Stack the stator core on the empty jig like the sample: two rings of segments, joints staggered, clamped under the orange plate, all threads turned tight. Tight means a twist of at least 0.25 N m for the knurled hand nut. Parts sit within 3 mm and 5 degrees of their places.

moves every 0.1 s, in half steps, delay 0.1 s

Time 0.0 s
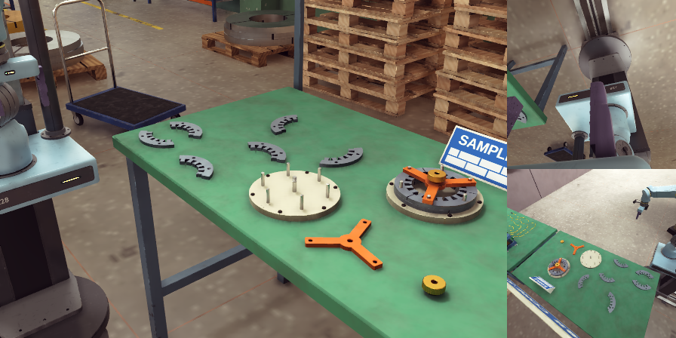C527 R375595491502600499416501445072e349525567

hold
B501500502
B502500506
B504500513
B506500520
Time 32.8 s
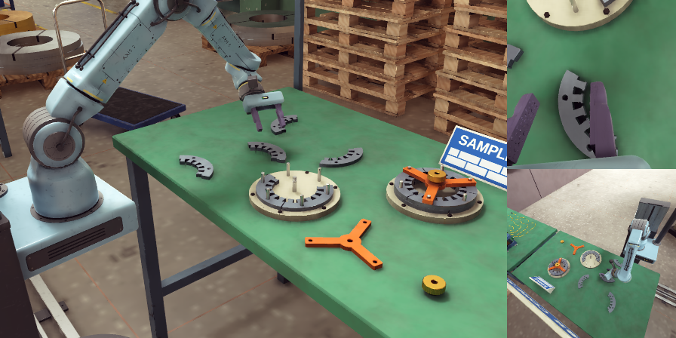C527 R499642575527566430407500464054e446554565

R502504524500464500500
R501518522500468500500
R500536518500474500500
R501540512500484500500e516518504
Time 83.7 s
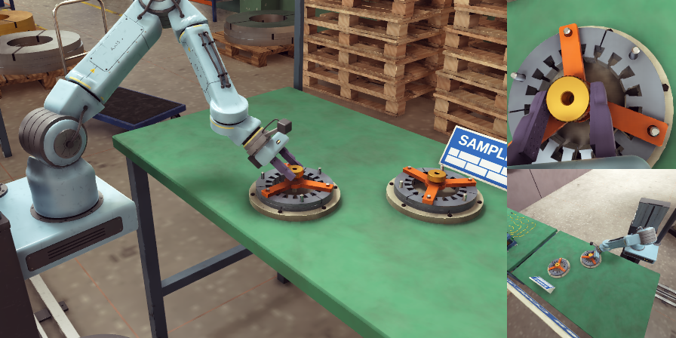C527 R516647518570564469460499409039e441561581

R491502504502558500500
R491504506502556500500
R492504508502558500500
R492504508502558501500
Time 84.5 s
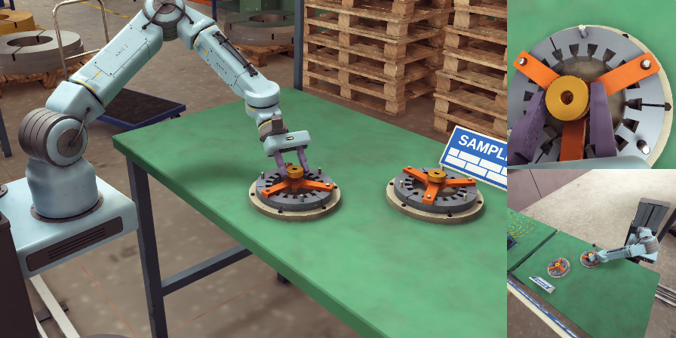C527 R512648521524564427405499468047e440571592

hold
R502502500504500501500
R498500499515500502500
R494500500529500507500
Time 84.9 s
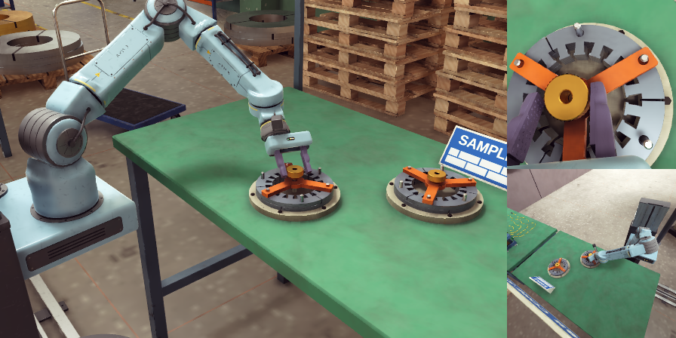C527 R512648521521566428404499471048e441571591

R494500500540500511500e512420406
R498500500549500515500
R499502502553500516500
R499500502555500515500
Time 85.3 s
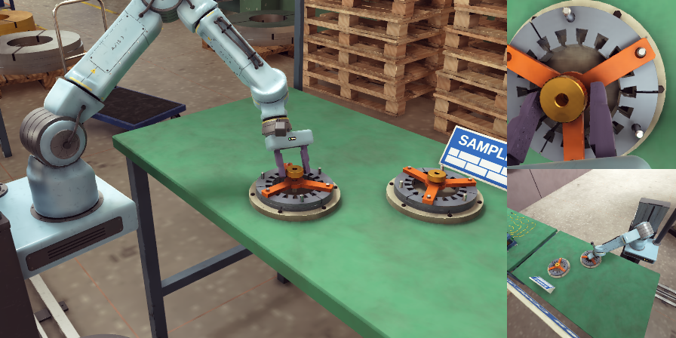C527 R511648521514586452404499471048e443556573

R499500504553500516500e515462379
R501500504553500516500
R500500502545500514500
R500498502535500510500
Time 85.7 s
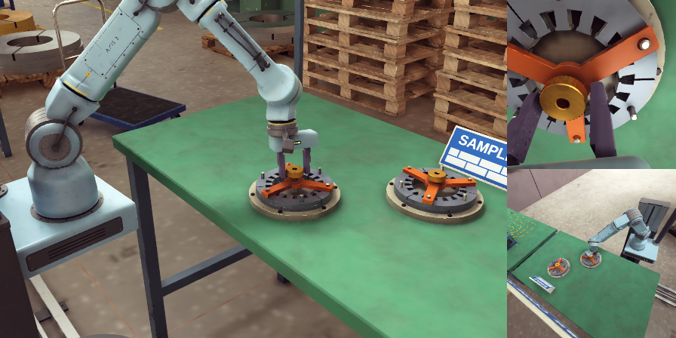C527 R511648521504599487404500471048e447547546

R499500502522500505500
hold
hold
hold
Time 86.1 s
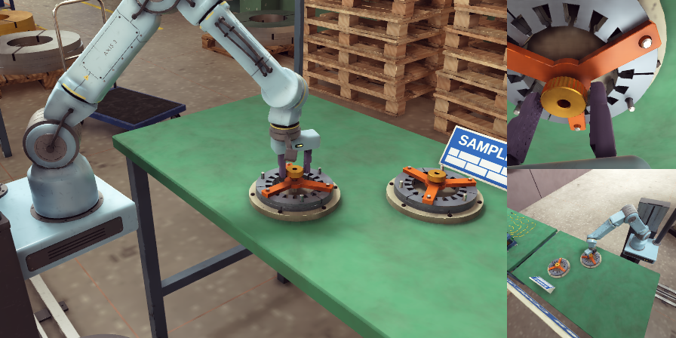C527 R511648522500600500404500470048e448546537

R501500496500490500500
R502500493500478500500
R508498492500458500500
R511500493500444500480
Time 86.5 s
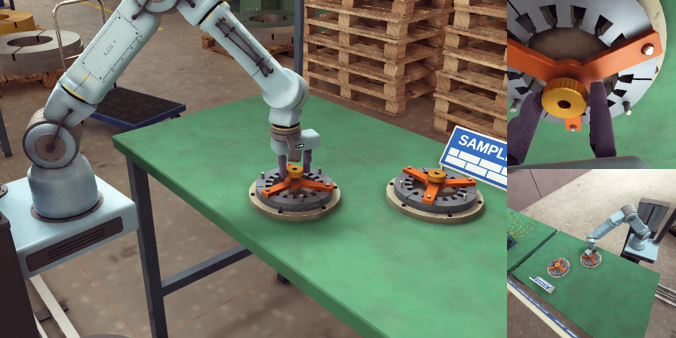C527 R511648521500600500409500459048e448546535

R507500496500460500500
hold
R500500500
hold
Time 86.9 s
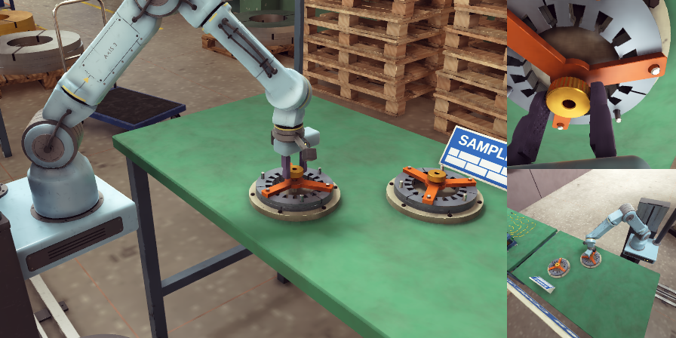C527 R513648520500600500420500439039e449547532

hold
R498500500500508500500
R496500507500546500500e499502529
R495500514500588500500
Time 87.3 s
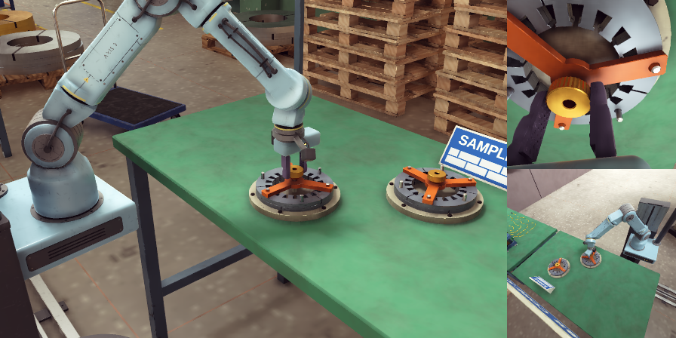C527 R512648520500600501417500444039e449547532

R497500519500610502500
R499500521500614502500
R505500519500612502500
R509500518500612502500e507522560
